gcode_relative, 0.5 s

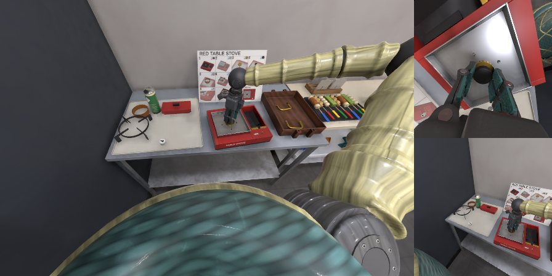R 617 -317 106, 0 1 -100, -62 78 1, 39. Head -17 53. Camera 122 -23 654, 58 -18 -80, -30 -95 0

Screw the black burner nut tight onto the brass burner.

G91 G1 X0.1 Y0.2 Z-0.5 A0.0 B0.0 C-16.0 S36.4
